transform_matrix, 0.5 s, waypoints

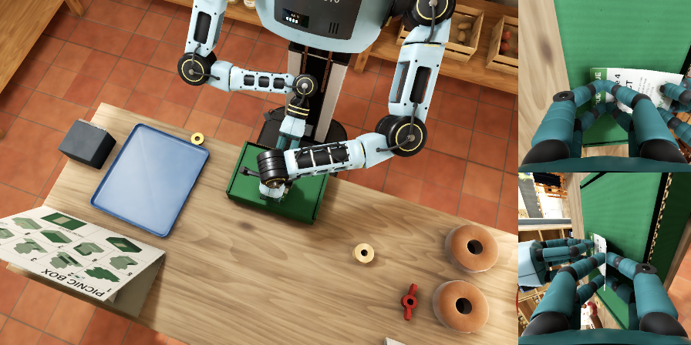R 375 22 966, 83 1 -56, -56 -3 -83, 0, tips 18 -4 131, 19 7 131, -19 6 130, -19 -6 130. L 459 25 954, -8 0 -100, -100 -3 8, 0, tips 18 4 131, 19 -7 131, -19 -4 130, -19 7 131. Base. Camera 762 126 1960, -31 -15 -94, -35 94 -3
right matrix: 0.025 -0.559 0.829 0.375 -0.999 -0.030 0.009 0.022 0.020 -0.828 -0.560 0.966; gripper: 0.000; thumb: 0.018 -0.004 0.131; index: 0.019 0.007 0.131; middle: -0.019 0.006 0.130; ring: -0.019 -0.006 0.130
left matrix: 0.029 -0.996 -0.083 0.459 -1.000 -0.029 -0.003 0.025 0.001 0.083 -0.997 0.954; gripper: 0.000; thumb: 0.018 0.004 0.131; index: 0.019 -0.007 0.131; middle: -0.019 -0.004 0.130; ring: -0.019 0.007 0.131
base: 0.000 0.000 0.000

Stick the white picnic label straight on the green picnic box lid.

right matrix: 0.025 -0.559 0.829 0.376 -1.000 -0.029 0.011 0.021 0.018 -0.829 -0.559 0.966; thumb: 0.018 0.006 0.126; index: 0.019 -0.010 0.122; middle: -0.019 -0.007 0.123; ring: -0.019 0.005 0.125
left matrix: 0.027 -0.996 -0.088 0.448 -1.000 -0.027 0.002 0.025 -0.004 0.088 -0.996 0.952; thumb: 0.018 -0.007 0.126; index: 0.019 0.010 0.122; middle: -0.019 0.011 0.123; ring: -0.019 -0.009 0.123
